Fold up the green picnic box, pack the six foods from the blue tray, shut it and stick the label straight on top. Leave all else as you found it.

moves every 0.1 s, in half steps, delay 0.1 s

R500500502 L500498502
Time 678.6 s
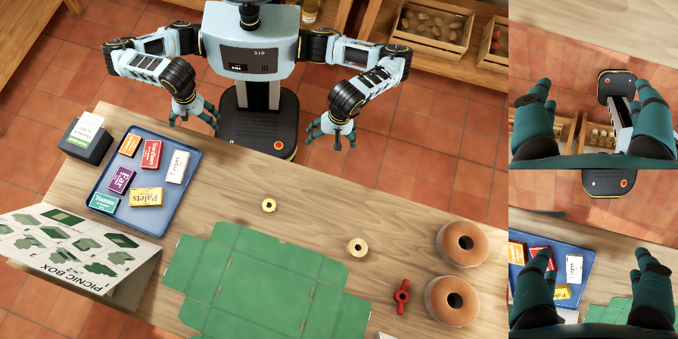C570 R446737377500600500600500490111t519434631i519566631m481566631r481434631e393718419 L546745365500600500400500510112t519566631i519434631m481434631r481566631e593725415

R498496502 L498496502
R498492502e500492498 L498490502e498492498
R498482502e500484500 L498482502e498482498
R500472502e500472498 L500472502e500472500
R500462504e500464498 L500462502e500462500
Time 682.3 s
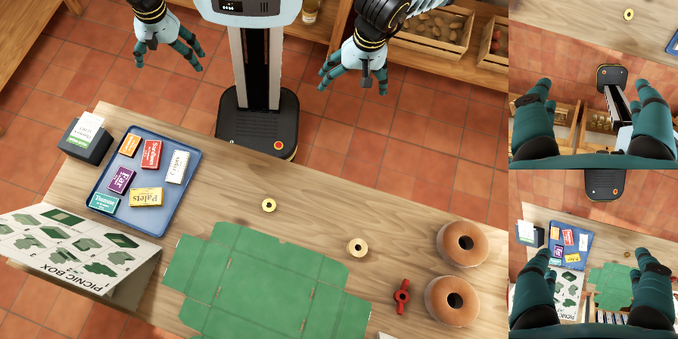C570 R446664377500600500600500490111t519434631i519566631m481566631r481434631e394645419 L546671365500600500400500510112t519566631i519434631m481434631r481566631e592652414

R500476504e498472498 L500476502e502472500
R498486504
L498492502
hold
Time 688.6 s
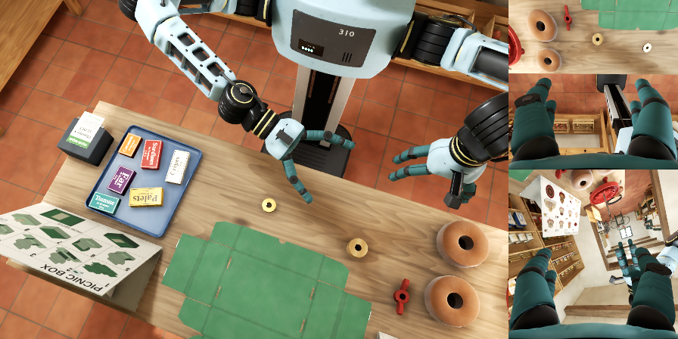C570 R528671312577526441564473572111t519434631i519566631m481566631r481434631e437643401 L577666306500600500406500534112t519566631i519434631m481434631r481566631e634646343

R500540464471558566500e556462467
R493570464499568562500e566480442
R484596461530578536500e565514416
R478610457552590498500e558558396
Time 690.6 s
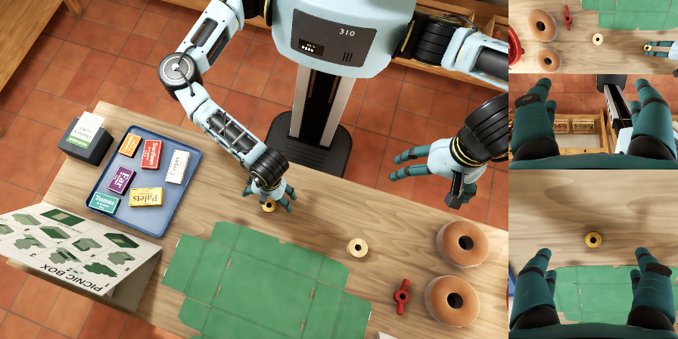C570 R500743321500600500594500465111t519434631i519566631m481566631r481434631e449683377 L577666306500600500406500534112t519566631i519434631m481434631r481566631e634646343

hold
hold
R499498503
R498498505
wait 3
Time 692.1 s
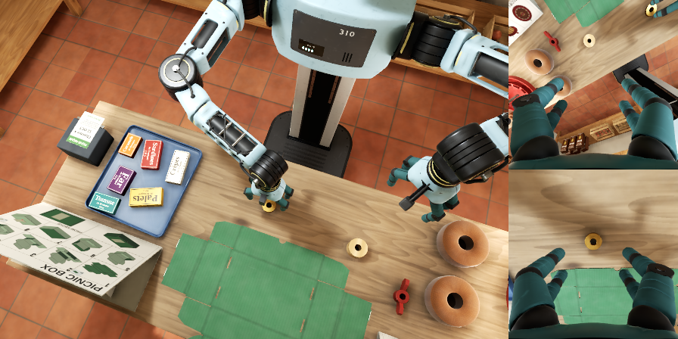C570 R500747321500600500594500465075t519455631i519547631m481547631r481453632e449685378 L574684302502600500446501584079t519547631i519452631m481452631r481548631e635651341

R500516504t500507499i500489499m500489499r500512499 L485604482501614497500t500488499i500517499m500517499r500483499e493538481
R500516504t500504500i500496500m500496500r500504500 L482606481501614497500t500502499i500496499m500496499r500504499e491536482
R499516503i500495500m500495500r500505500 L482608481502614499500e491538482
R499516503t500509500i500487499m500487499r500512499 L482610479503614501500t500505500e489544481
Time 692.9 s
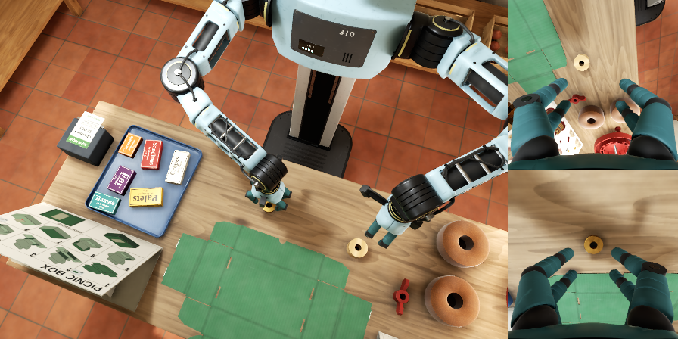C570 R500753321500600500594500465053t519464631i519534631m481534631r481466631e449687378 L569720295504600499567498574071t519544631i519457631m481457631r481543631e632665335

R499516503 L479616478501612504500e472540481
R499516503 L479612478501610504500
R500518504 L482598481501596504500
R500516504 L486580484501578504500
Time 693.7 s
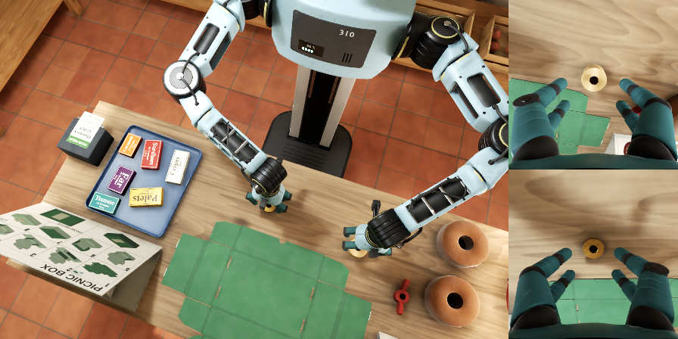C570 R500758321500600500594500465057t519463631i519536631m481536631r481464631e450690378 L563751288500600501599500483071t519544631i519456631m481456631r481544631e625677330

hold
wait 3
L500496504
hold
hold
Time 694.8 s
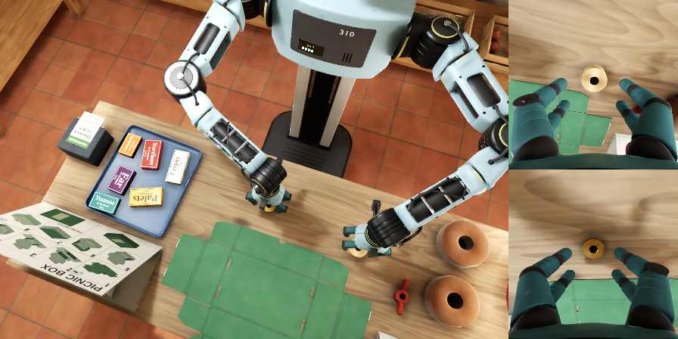C570 R500759321500600500594500465057t519463631i519536631m481536631r481464631e450690378 L563752288500600500598500482071t519544631i519456631m481456631r481544631e625677330

R502550506 L503564503
R500550504 L503566503e486522497
R500546504 L503560503
R500532504 L501540504
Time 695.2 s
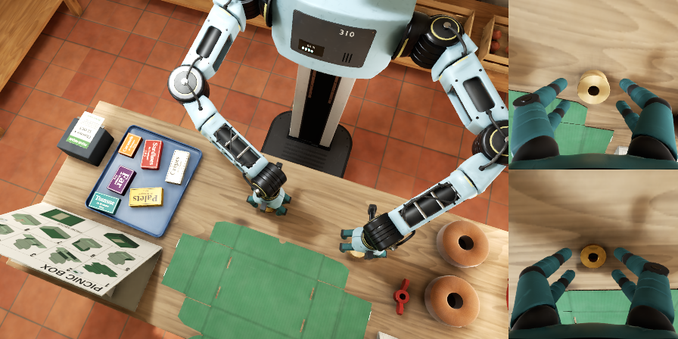C570 R500767321500600500594500465057t519463631i519536631m481536631r481464631e451694378 L564763288500600500598500482071t519544631i519456631m481456631r481544631e623681330

hold
hold
hold
hold
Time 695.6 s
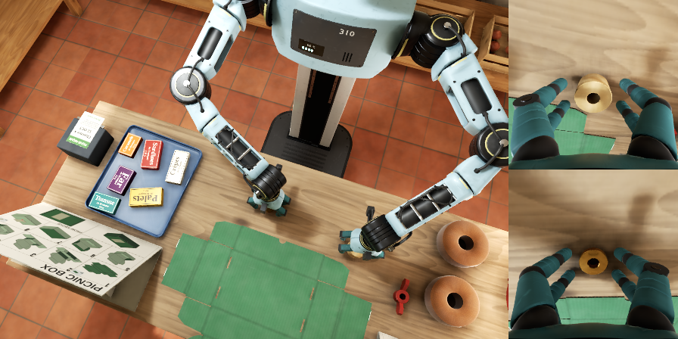C570 R500771321500600500594500465057t519463631i519536631m481536631r481464631e452696378 L564767288500600500598500482071t519544631i519456631m481456631r481544631e622683329

R501502502 L499500503
R501504502 L499502503
R501508502 L499506503
R499510503 L501506502
R499510503 L501506502
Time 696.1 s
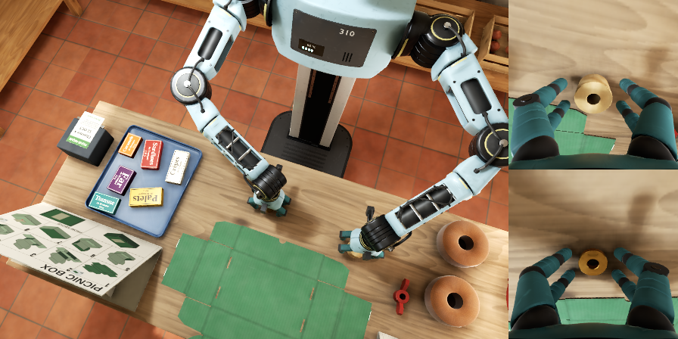C570 R501771321500600500594500465057t519463631i519536631m481536631r481464631e452696378 L564767288500600500598500482071t519544631i519456631m481456631r481544631e622683329

R499498503 L499498503
hold
Rr500499500
hold
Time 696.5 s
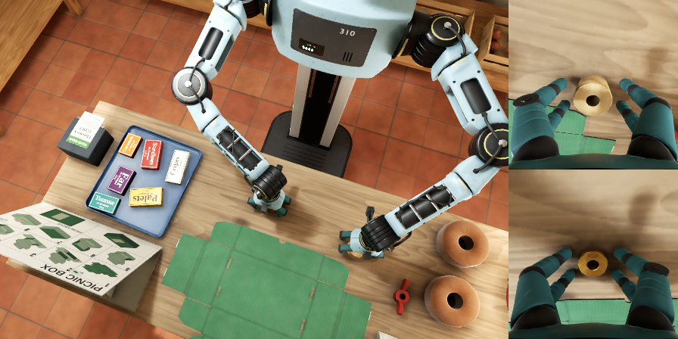C570 R501772321500600500594500465057t519463631i519536631m481536631r481463631e453696378 L564768288500600500598500482071t519544631i519456631m481456631r481544631e622683329

hold
hold
R500500504t500502500i500498500m500498500r500502500 L501500502t500497500i500503500m500503500r500497500
Rt500505500i500495500m500495500r500505500 L501502502t500495500i500505500m500505500r500495500
Lt500495500i500505500m500505500r500495500
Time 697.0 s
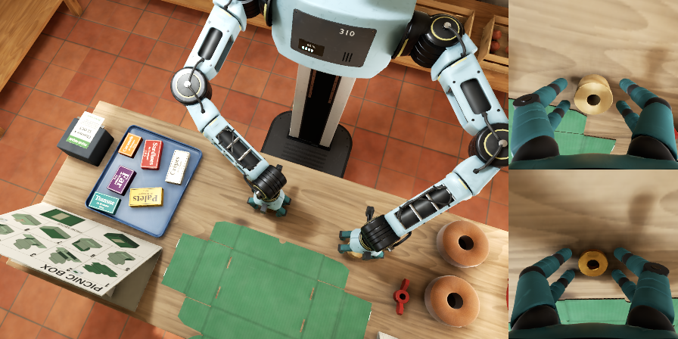C570 R501772321500600500594500465057t519463631i519536631m481536631r481463631e453696378 L564768288500600500598500482071t519543631i519457631m481457631r481543631e622683329

R499500503t500505500i500495500m500495500r500505500 Lt500495500i500505500m500505500r500495500
Rt500505500i500495500m500495500r500505500 Lt500495500i500505500m500505500r500495500
Rt500505500i500495500m500495500r500505500 Lt500495500i500505500m500505500r500495500
Rt500505500i500495500m500495500r500505500 Lt500495500i500505500m500505500r500495500
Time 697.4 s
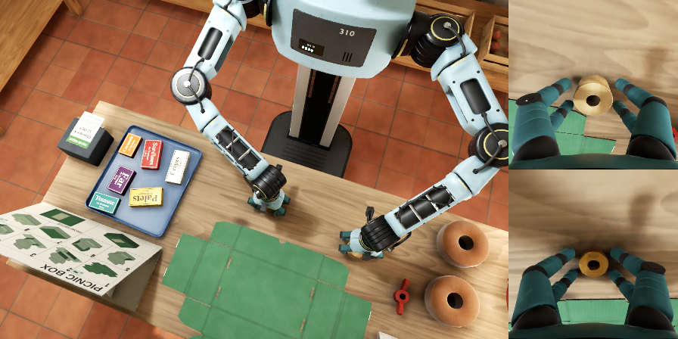C570 R500772321500600500594500465046t519468631i519531631m481531631r481468631e452696378 L564768288500600500598500482058t519537631i519462631m481462631r481538631e622683329

Rt500505500i500495500m500495500r500505500 Lt500495500i500505500m500505500r500495500
Rt500505500i500495500m500495500r500505500 Lt500495500i500505500m500505500r500495500
Rt500505500i500495500m500495500r500505500 Lt500495500i500505500m500505500r500495500
Rt500505500i500495500m500495500r500505500 Lt500495500i500505500m500505500r500495500
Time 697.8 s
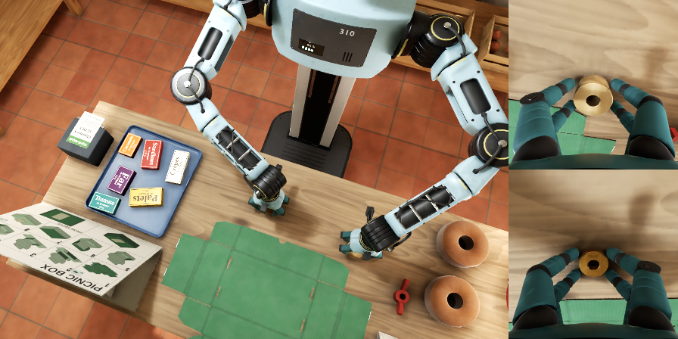C570 R500772321500600500594500465035t519473631i519525631m481525631r481473631e452696378 L564768288500600500598500482047t519531631i519468631m481468631r481532631e622683329

Rt500505500i500495500m500495500r500505500 Lt500495500i500505500m500505500r500495500
Rt500505500i500495500m500495500r500505500 Lt500495500i500505500m500499500r500500501
Rt500501500i500498500m500498500r500501500 Lt500501500i500505500m500499500r500501500
Rt500504499i500493498m500493498r500507498 Lt500498499i500504499m500505499r500495499
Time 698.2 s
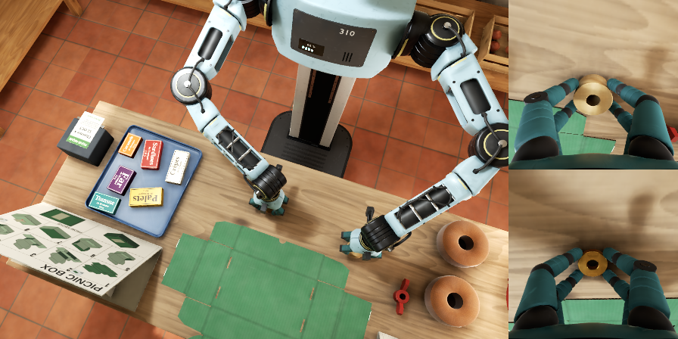C570 R500772321500600500594500465027t519478631i519521631m481522632r481477631e452696378 L564768288500600500598500482037t519526631i519473631m481470631r481529631e622683329

Rt500508497i500488495m500487495r500513496 Lt500494499i500508498m500512498r500489498
Rt500510496i500485494m500484494r500516494 Lt500492498i500509497m500512497r500488497
Ri500486495r500515495 Li500509498m500511498
hold
Rt500508498 Li500509498
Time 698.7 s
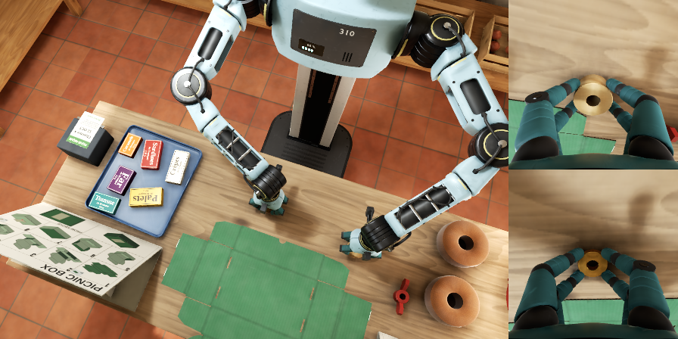C570 R500772321500600500594500465022t519480630i519519630m481520631r481478631e452696378 L564768288500600500598500482034t519525631i519474631m481471631r481528631e622683329

hold
hold
R498480505 L499486503
R493456511 L501470502
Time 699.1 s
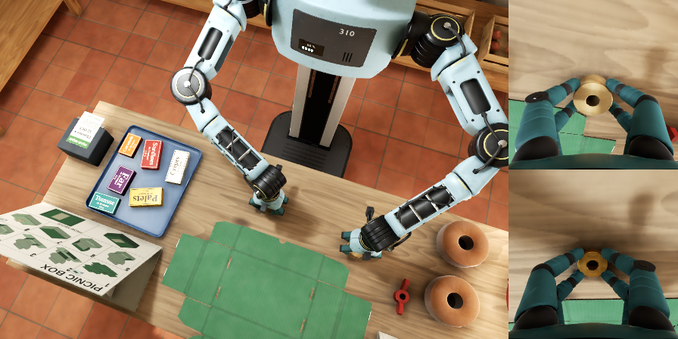C570 R500772321500600500594500465022t519480630i519519631m481520631r481478631e452696378 L564768288500600500598500482034t519525631i519474631m481471631r481528631e622683329

R471450536 L513462500
R443460570 L531464497
R418480596 L549474495
R406490609500500500500 L561484492
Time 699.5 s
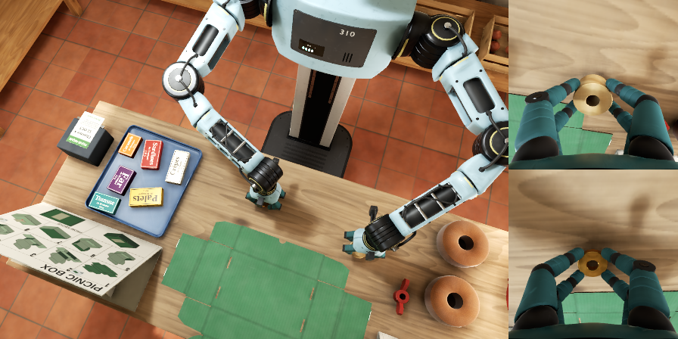C570 R497765326500600500594500465022t519480630i519519631m481520631r481478631e446693382 L566764288500600500598500482034t519525631i519474631m481471631r481528631e624681330

R402498615e407480607 L567494490
R402500617e418478613 L571498489
R402500617e429478620 L572500488
R402500617e439476629 L573498490
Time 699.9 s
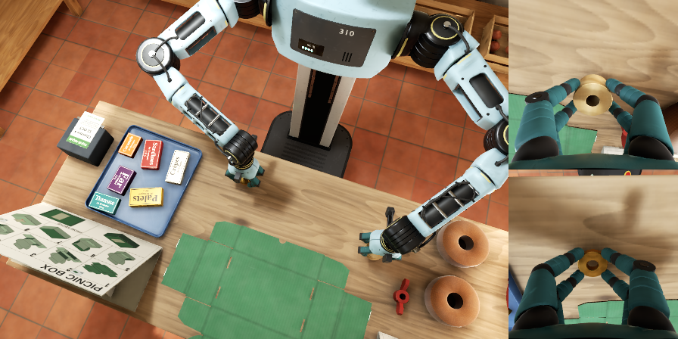C570 R481764344501600498594499465022t519480630i519519630m481520631r481478631e430691399 L577762286500600500598500482034t519525631i519474631m481471631r481528631e631681334

R402502615 L573498490
R402502611 L573496490
R400502599 L572498488
R399502586 L572498488
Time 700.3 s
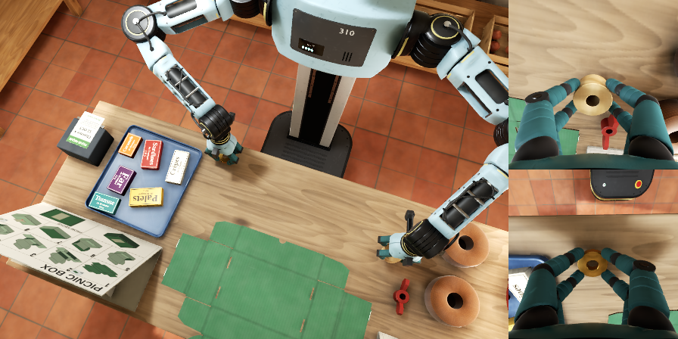C570 R465764362501600499594499465022t519480630i519519630m481520631r481478631e420686421 L589762284499600500598501482034t519525630i519474631m481471631r481528631e637680337

R397504572 L568504488
R399506561 L560510491
R411516548 L544520492
R429528539 L525528497
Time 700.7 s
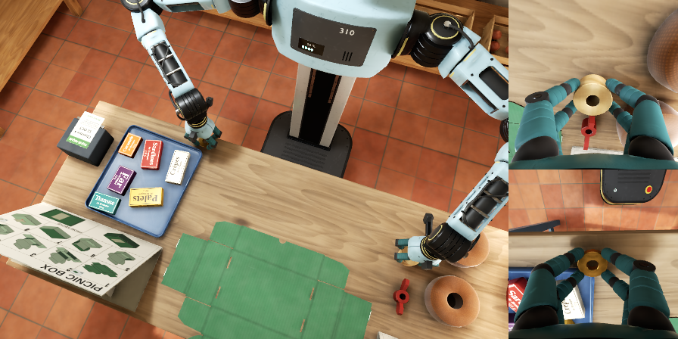C570 R448765375501600499594499465022t519480630i519519630m481520631r481478631e419682441 L600762282499600500598501482034t519524630i519474631m481471631r481528631e642681341

R454536525 L511528500
R477536513 L503524501
R491524505 L501516502
hold
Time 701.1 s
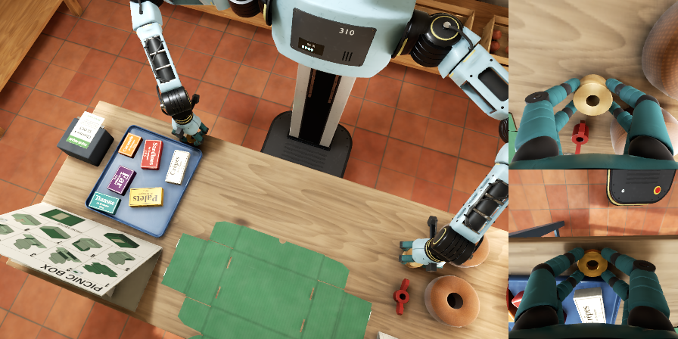C570 R438770379501600500594499465022t519480630i519519630m481520631r481478631e420681446 L603767281500600500598500482034t519524630i519474631m481471631r481528631e641682341

hold
hold
R501502502
hold
R501498502
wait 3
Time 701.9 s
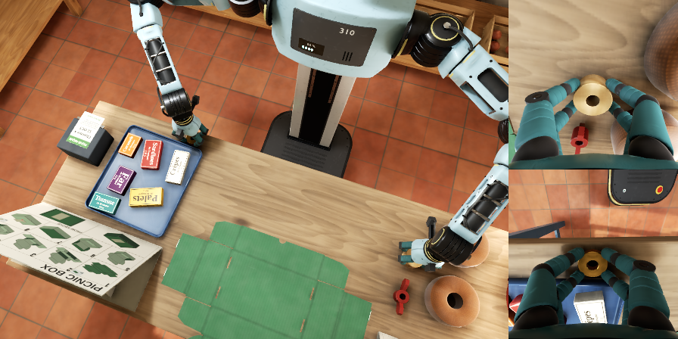C570 R438772379500600500594500465022t519480630i519519630m481520631r481478630e420682445 L603768281500600500598500482034t519524630i519474631m481471631r481528631e641683340

R501500502t499505498i501491497m501490497r501510497 Lt500496499i500507498m500508498r500493499
Rt500501499i500497499m500497499r500503499 Lt500499500i500502500m500502500r500498500
Rt500499500i500501500m500501500r500499500 Lt500501500i500499500m500499500r500501500
Rt500497500i500503500m500503500r500497500 Lt500503500i500496500m500497500r500503500
Rt500495500i500507500m500506500r500495500 Lt500506500i500494500m500495500r500505500
Rt500485500i500516500m500515500r500486500 Lt500515500i500486500m500487500r500513500
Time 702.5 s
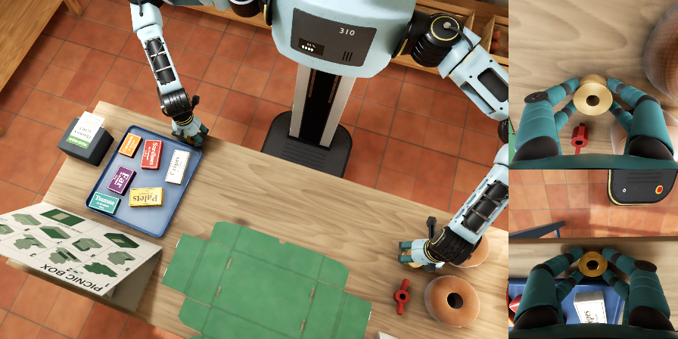C570 R438772379500600500594500465026t519479630i519520631m481522631r481477631e420682445 L603768281500600500598500482038t519526631i519472631m481469631r481529631e641683340

Rt499487501i500516500m500515500r500484500 Lt500512500i500489500m500491500r500509500
Ri500509500m500509500r500484500 Li500493500m500495500
Rt499495500m500503500r500491500 Lt500502500
Rr500501500
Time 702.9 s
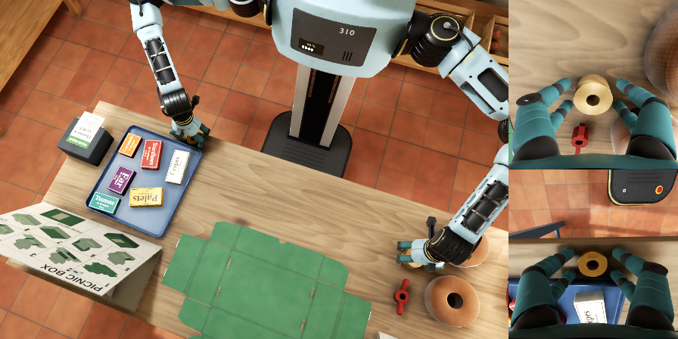C570 R438772379500600500594500465053t519466631i519535631m481535631r481462631e420682445 L603768281500600500598500482062t519539631i519461631m481460631r481539631e641683340

Rt500498500m500499500r500505500
Rr500506500
R501494502 L501494502
R501472502t500500501 L501474502
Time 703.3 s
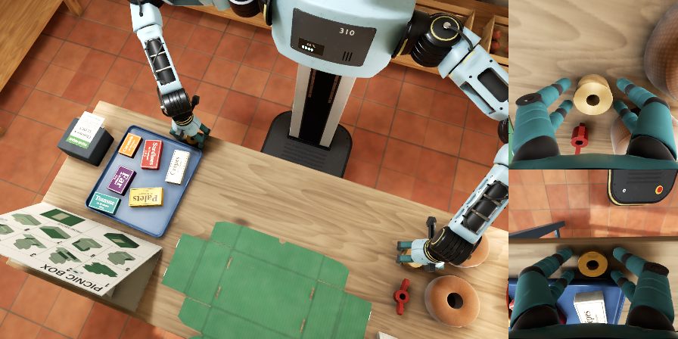C570 R438772379500600500594500465056t518463631i519535631m481535631r481463631e420682445 L603768281500600500598500482063t519540631i519461631m481460631r481539631e641683340

R500444500t500502500 L501452502
R502418493498500501500 L499432503
R506410476494500502500 L496424501
R514426433487500505500t500501500 L479422491494502502500
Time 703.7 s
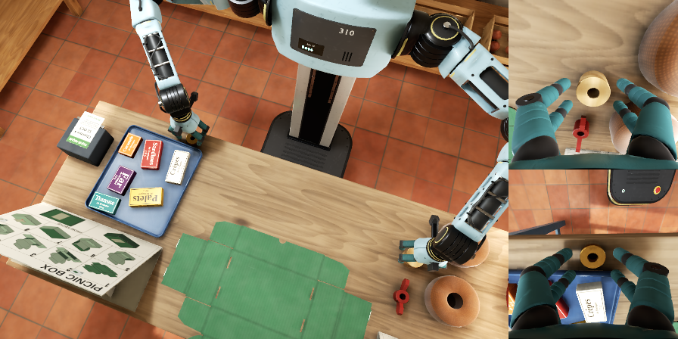C570 R438765379500600500594500465055t518464631i519535631m481535631r481465631e420680448 L603762281500600500598500482063t519540631i519461631m481460631r481539631e643681342

R521452390481500507500 L456432478486504503500
R526478356476500509500 L424458462479506506500
R527492341472500510500 L398484448471508508500
R529496336470500511500e506518376 L383502443466510511500e449502459
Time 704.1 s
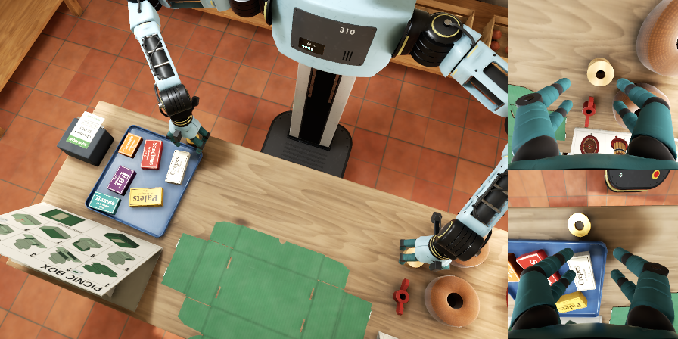C570 R441755364497600491594500465054t518465631i519535631m481535631r481465631e419681439 L597751278498600493598500480063t519540631i519461631m481460631r481539631e642678341

R532496337468500512500e515518377 L379508442463510509500
R532496339468500512500 L379508442461510510500
R531496340468500512500 L378508440462510512500
R532498337467500510500 L378510440462510512500
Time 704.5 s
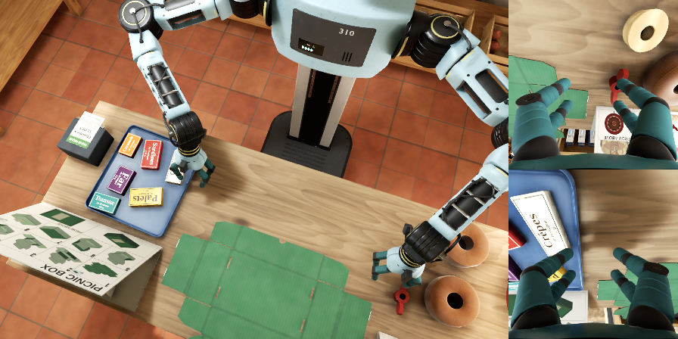C570 R445755336491596475594500465054t518465631i519535631m481535631r481465631e421684419 L577751267493597475597501475063t519540631i519461631m481460631r481539631e633679335

R532498337466500511500 L378512440462510512500
R532498337466500512500 L381514442462512512500
R531500340466500512500e571518393 L385518442464510511500
R526506345468500512500e580522400 L405532445467508510500
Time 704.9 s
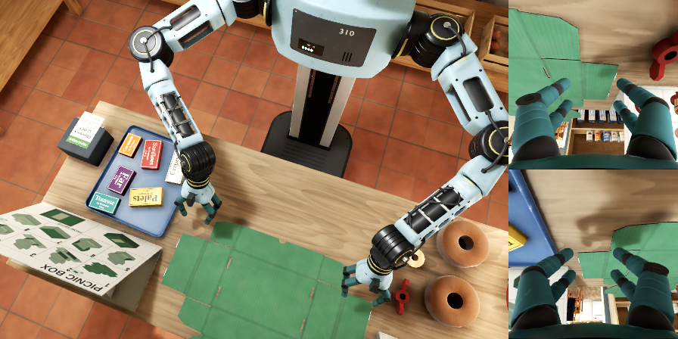C570 R450755309485590459594500465054t518465631i519535631m481535631r481465631e428689400 L557753256485589456595501469063t519540631i519461631m481460631r481539631e621682329

R520518358470500511500e586526411 L430546449471506508500
R509540386472500510500 L456560456477504506500
R500560419476500509500 L475562467483502506500
R495564451481500507500 L488554479489500504500
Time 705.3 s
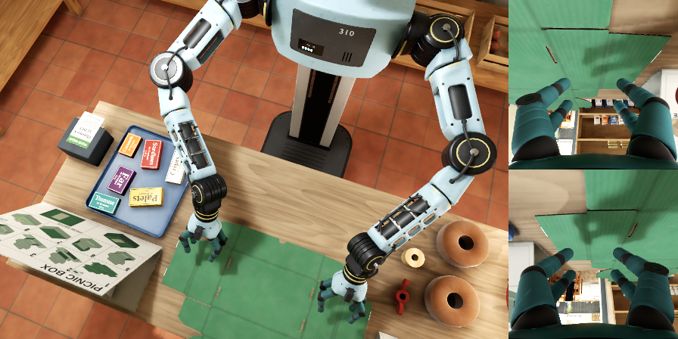C570 R454757284480582446594500465054t518465631i519535631m481535631r481465631e442693385 L543760246479580443594500466063t519540631i519461631m481460631r481539631e608689327

R492558473 L497542491
R496546489 L499532498
R497534497 L501524502
hold
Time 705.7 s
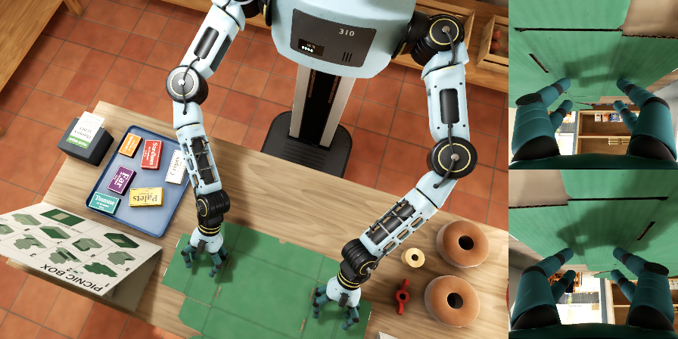C570 R453767276478577440594499465054t518465631i519535631m481535631r481465631e450699381 L542768243478577440594500466063t519540631i519461631m481460631r481539631e602694327

L501512504
hold
Lt500499501
Rt501500500
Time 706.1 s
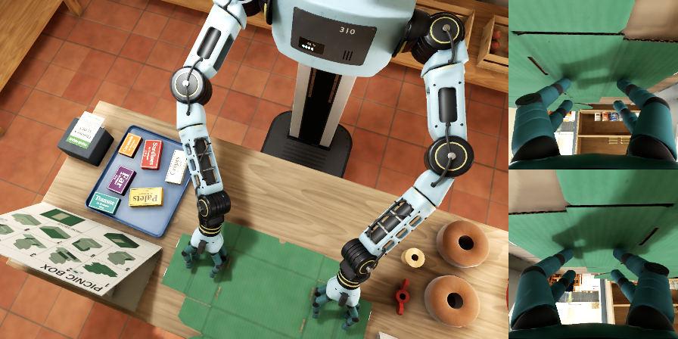C570 R453768276478576439594500465054t518465631i519535631m481535631r481465631e452700380 L542768243478576439594500466063t518540631i519461631m481460631r481539631e601695328

hold
R504512518502500499500i500499501 L506512517503502497500
R515512541508500497500 L516512543507502495500t501499500e536488500
R526512569511500496500t502500501 L527512569511502496500t501498500e558482500
R531512589515500494500 L535514589515500494500i500499501
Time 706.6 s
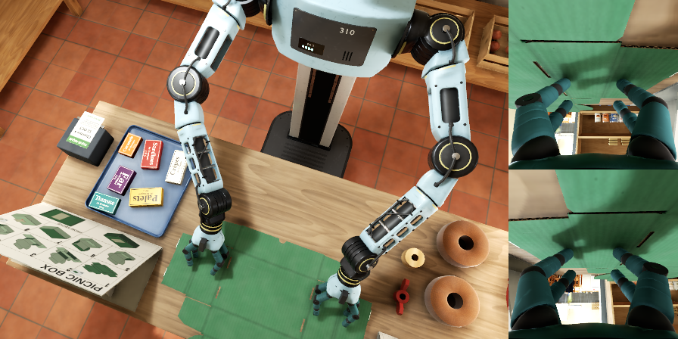C570 R454768279478577440594499465053t518465631i519535631m481535631r481465631e450699381 L543768246478577441594500465063t518540631i519461631m481460631r481539631e603694328

R534514598517500494500 L540514596517500494500
R536514598517500494500t502501500e455492540 L540514598518500491500
R538514597519500493500 L540514598518500491500
R538512597519500493500t501500500 L540512596518500491500t501501500i500501500
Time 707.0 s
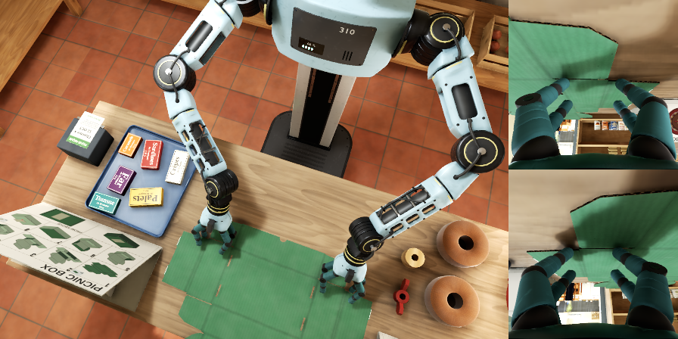C570 R459769294481582446594499465052t520465631i519534631m481535631r481465631e441698389 L548769261480583447594500466063t519538631i519459631m481460631r481539631e615691329

R537512599519500495500t499500500 L540512598518502491500t500501500
R537514599519500495500 L540512598516502492500e547490517
R536514598519500495500 L540512596516502492500e545488518
R536514598519500495500i500501500 L540512596517502489500i500502501e540488517
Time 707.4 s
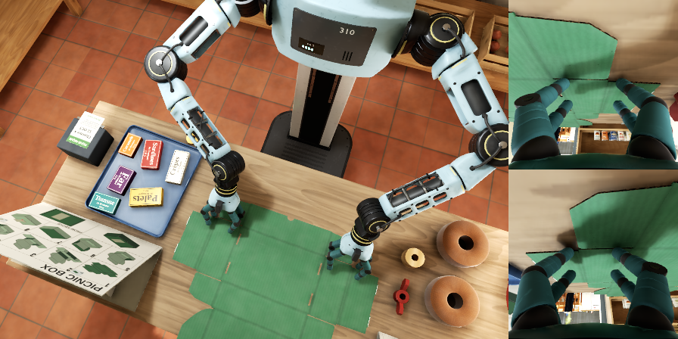C570 R466769310484587454594499465052t519466631i519534631m481535631r481465631e435697395 L555769277482587455594501466063t519539631i519460631m481460631r481539631e625689332

R536514598519500495500 L540512596517500489500e539490518
R538514599518500496500i500502500 L540512598517500489500
R539514601518498496500t500499500i500502501 L540514598517500489500
R539514601518498496500 L543514599517502489500
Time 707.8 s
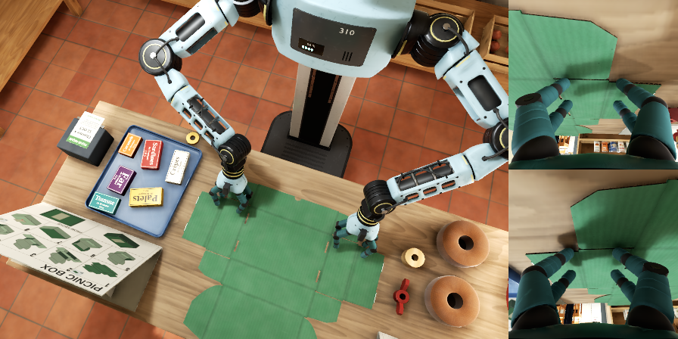C570 R472770325487592462593498464052t518466631i519534630m481535631r481465631e431697400 L561769292485592463594502466063t519539631i519460631m481460631r481539631e633686335

R539514601520498497500e489500521 L540514598517502489500
R538514599520498497500e492500518 L540514598517502489500
R538516599520498497500e492502518 L540514598517502489500
R536516598519498495500e492504520 L540514598516502490500
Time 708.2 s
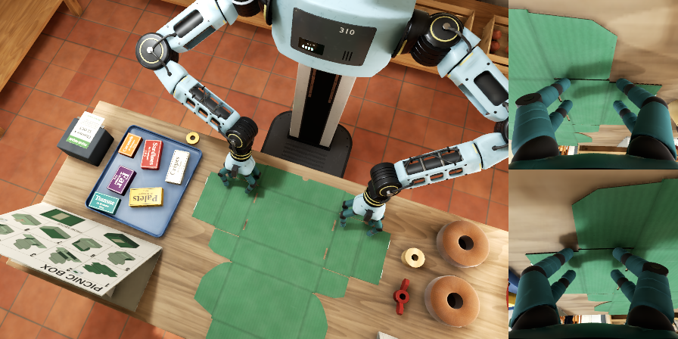C570 R478770341490595470594498465053t518465631i519535631m481535631r481465631e428696405 L567770308488595472594502466062t519539631i519461631m481460631r481539631e640685340

R536516598518498496500i500501501 L540514596516502490500
R534516592518498496500 L538514591514502491500
R527516573514498497500 L531514572512502491500
R517516547 L519514546508502493500
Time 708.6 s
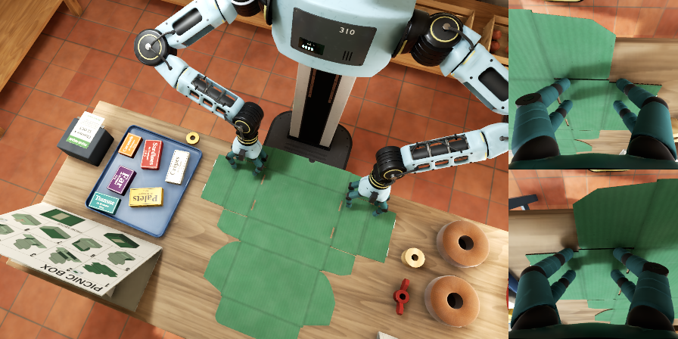C570 R484770355493597478593498464054t518465631i519535631m481535631r481465631e427697409 L573770323491597479594501466063t519539631i519460631m481460631r481539631e645685345

hold
Ri500500501
Li500502501
hold
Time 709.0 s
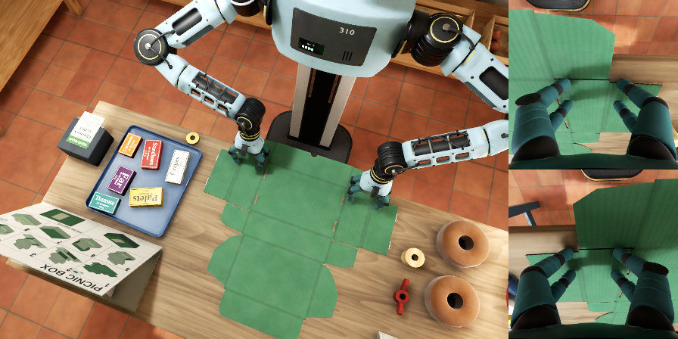C570 R485770359494598481593499464054t518465631i519535631m481535631r481465631e426697410 L574770326492598482594501466063t519540631i519461631m481460631r481539631e647685346

R502508510t500505500i500495500m500495500r500505500 L505508507t500495500i500506500m500505500r500495500
R501486508 L504486505i500505500
R493466498499498503500m500495500r500505500 L504464492497502497500r500495500
R468456465493498505500t500505500i500495500m500495500r500505500 L500456453492502501500t500495500i500505500m500505500r500495500
R443464431488498507500t500505500i500495500m500495500r500505500 L498464413486500503500t500495500i500505500m500505500r500495500
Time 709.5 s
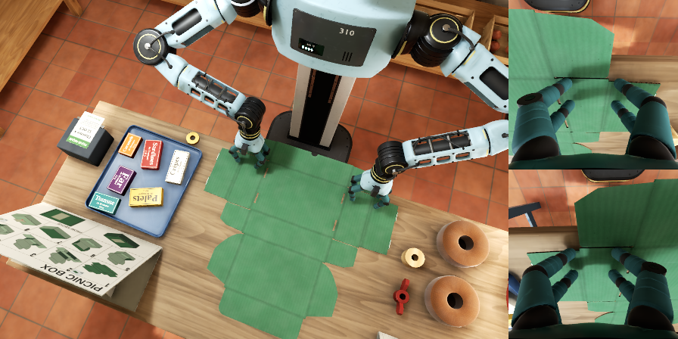C570 R485769359494598481594499465047t518469631i519532631m481531631r481469631e426696410 L574768326493598482594500466055t519535631i519464631m481464631r481535631e648684347

R422480405483500506500t500505500i500495500m500495500r500505500 L498480379483500506500t500495500i500505500m500505500r500495500
R411492392479500508500t500505500i500495500m500495500r500505500 L497490365481500507500t500495500i500505500m500505500r500495500e479488478
R407496387479500508500t500505500i500495500m500495500r500504500 L497494358479500508500t500495500i500505500m500505500r500495500e477496477
R408498389477500508500t500505500i500495500m500495500r500504500 L497496358477500508500t500495500i500505500m500505500r500495500e471496472
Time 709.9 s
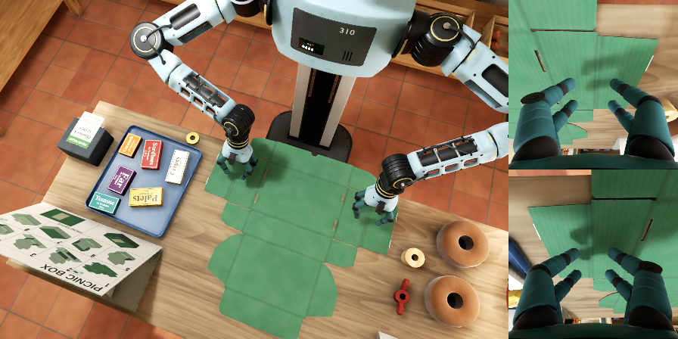C570 R474764346491596474594499465036t518475631i519527631m481525631r481474631e425693411 L574764309491596475594500466045t519530631i519469631m481469631r481530631e647683345

R411500392477500508500t500505500i500495500m500495500r500504500 L498500362477500508500t500495500i500505500m500506500r500495500
R420506404479500508500t500505500i500495500m500495500r500504500 L499506375479500508500t500495500i500505500m500506500r500495500
R443524432t500505500i500495500m500495500r500504500e511508479 L497524411484500504500t500494500i500505500m500506500r500495500
R468538465491500503500t500505500i500495500m500495500r500504500e511512483 L499536451t500494500i500505500m500506500r500495500
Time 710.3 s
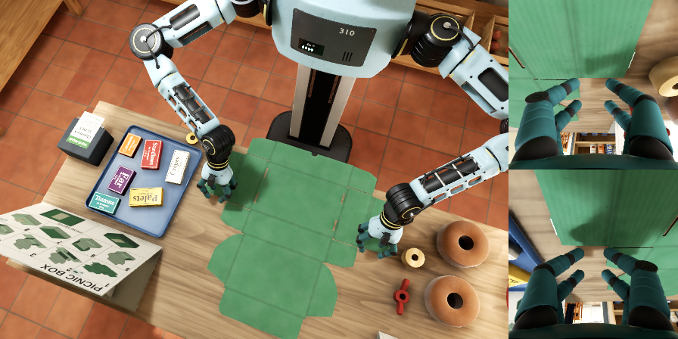C570 R460764327487592463594499465024t518481631i519521631m481520631r481479631e425692408 L573764285486592464594500466033t519524631i519474631m481475631r481525631e641682341

R491536499t500505500i500495500m500495500r500504500 L504536492t500494500i500505500m500506500r500495500
R507526525t500505500i500495500m500495500r500504500 L510526522t500494500i500505500m500506500r500495500
R518512549t500505500i500495500m500495500r500504500 L515512546t500494500i500505500m500506500r500495500
R523506562500500500500t500505500i500495500m500495500r500504500 L520504561t500494500i500505500m500506500r500495500
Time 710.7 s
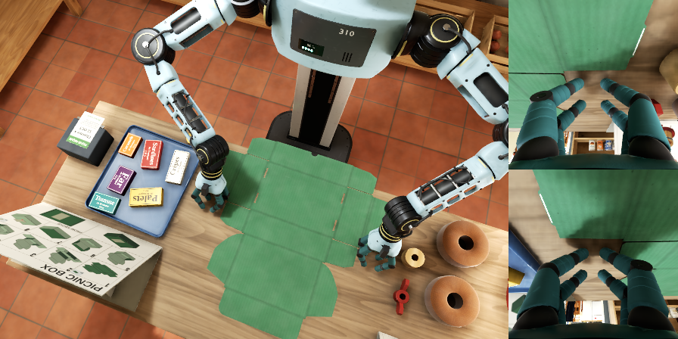C570 R456769323486591460594499465012t518487631i519516631m481514631r481483631e426694407 L573769280486591461594499466020t519516631i519480631m481482631r481519631e639685339

R524506570t500505500i500495500m500495500r500504500 L525504568t500495500i500505500m500506500r500495500
R524506572t500504500i500495500m500495500r500499500 L526504569t500495500i500505500m500506500r500495500
R524506572t500504500i500496500m500495500 L526504569t500495500i500505500m500506500r500495500
R522506566i500496500m500496500 L524504566t500495500i500505500m500506500r500495500
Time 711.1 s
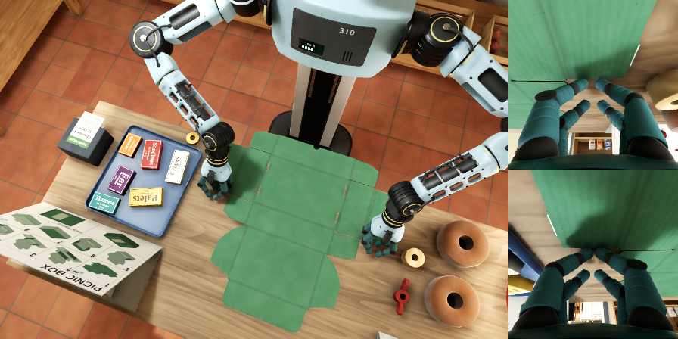C570 R460770333486590459594499465000t518493631i519510631m481508631r481487631e424694413 L577769290486590460594499466007t518509631i519486631m481489631r481513631e645684344

R515504548i500496500 L515504548i500504500m500505500r500495500
R510506526t501502499i500497499m500497499r500503499 L508504527i500504500r500495500
Rt501506497i500492496m500492496r500510497 Li500504500r500495500
Rt501509495i500487493m500487493r500515494 Li500505500
